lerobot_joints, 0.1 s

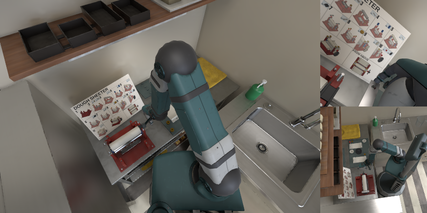R joints -34 41 133 -31 3, 416 256 190, -2 3 -100, 86 51 0, 59, tips 14 -4 124, 16 96 125, 6 45 63. Torso joints 884. Base. Camera 9 174 971, 53 1 -85, 1 -100 0
{"j1.pos": -33.6, "j2.pos": 41.4, "j3.pos": 133.1, "j4.pos": -31.3, "j5.pos": 3.2, "grip.pos": 62, "thumb_x.pos": 14.3, "thumb_y.pos": -3.9, "thumb_z.pos": 124.5, "index_x.pos": 15.8, "index_y.pos": 96.2, "index_z.pos": 125.0, "middle_x.pos": 6.1, "middle_y.pos": 44.7, "middle_z.pos": 63.0, "t1.pos": 883.8, "forward.pos": 0.0, "left.pos": 0.0, "turn_left.pos": 0.0}

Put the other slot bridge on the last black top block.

{"j1.pos": -39.6, "j2.pos": 39.3, "j3.pos": 135.1, "j4.pos": -31.5, "j5.pos": 3.9, "grip.pos": 46, "thumb_x.pos": 14.8, "thumb_y.pos": 6.2, "thumb_z.pos": 125.9, "index_x.pos": 15.3, "index_y.pos": 86.5, "index_z.pos": 126.2, "middle_x.pos": 6.1, "middle_y.pos": 44.8, "middle_z.pos": 63.0, "t1.pos": 883.8, "forward.pos": 0.0, "left.pos": 0.0, "turn_left.pos": 0.0}
